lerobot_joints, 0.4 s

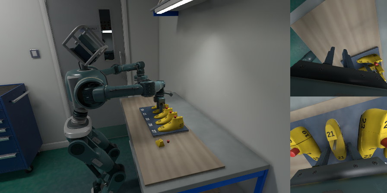R joints 94 21 -105 79 -81 78 -119, 519 -83 39, -3 1 -100, -9 -100 -1, 56. L joints 89 42 -78 101 -88 102 -77, 461 183 145, 0 0 -100, 70 -71 0, 26. Torso joints 366. Base. Camera 69 -1115 579, 29 89 -35, 95 -32 -4
{"right_j1.pos": 94.3, "right_j2.pos": 20.6, "right_j3.pos": -105.1, "right_j4.pos": 78.6, "right_j5.pos": -81.4, "right_j6.pos": 77.7, "right_j7.pos": -118.7, "right_grip.pos": 51, "left_j1.pos": 89.2, "left_j2.pos": 42.4, "left_j3.pos": -77.7, "left_j4.pos": 101.1, "left_j5.pos": -88.3, "left_j6.pos": 101.8, "left_j7.pos": -76.6, "left_grip.pos": 24, "t1.pos": 366.4, "forward.pos": 0.0, "left.pos": 0.0, "turn_left.pos": 0.0}

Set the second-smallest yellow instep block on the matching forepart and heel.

{"right_j1.pos": 98.2, "right_j2.pos": 22.9, "right_j3.pos": -103.1, "right_j4.pos": 81.0, "right_j5.pos": -79.1, "right_j6.pos": 81.6, "right_j7.pos": -117.7, "right_grip.pos": 51, "left_j1.pos": 89.2, "left_j2.pos": 42.4, "left_j3.pos": -77.7, "left_j4.pos": 101.1, "left_j5.pos": -88.3, "left_j6.pos": 101.8, "left_j7.pos": -76.5, "left_grip.pos": 24, "t1.pos": 366.5, "forward.pos": 0.0, "left.pos": -0.1, "turn_left.pos": 0.0}
